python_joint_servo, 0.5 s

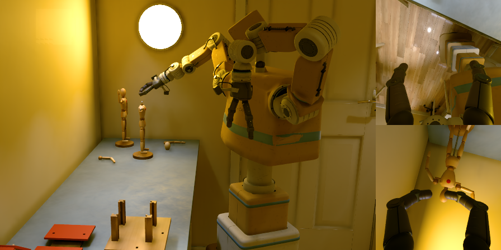R joints 29 129 -76 96 12 5 19, 299 -783 281, 75 -41 -52, 35 91 -20, 22, tips 0 -20 130, 0 19 131. L joints 164 42 -111 134 -74 57 -90, 228 264 336, 0 0 -100, 0 -100 0, 126, tips 0 75 146, 0 -74 147. Torso joints 463. Base. Camera 803 1408 660, -32 -91 -24, -94 33 1
right.servo_j([0.499, 2.257, -1.322, 1.675, 0.213, 0.091, 0.327])
right.gripper.move(0.022)
right.move_thumb(0.000, -0.020, 0.130)
right.move_index(0.000, 0.019, 0.131)
left.servo_j([2.859, 0.736, -1.942, 2.346, -1.295, 1.002, -1.565])
left.gripper.move(0.126)
left.move_thumb(0.000, 0.075, 0.146)
left.move_index(0.000, -0.074, 0.147)
torso.move(0.463)
base.move(0.000, 0.000, 0.000)

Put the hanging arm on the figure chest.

right.servo_j([0.025, 2.260, -1.053, 1.455, -0.107, 0.511, 0.258])
right.move_thumb(0.000, -0.019, 0.130)
right.move_index(0.000, 0.019, 0.130)
left.servo_j([2.860, 0.737, -1.941, 2.347, -1.295, 1.004, -1.564])
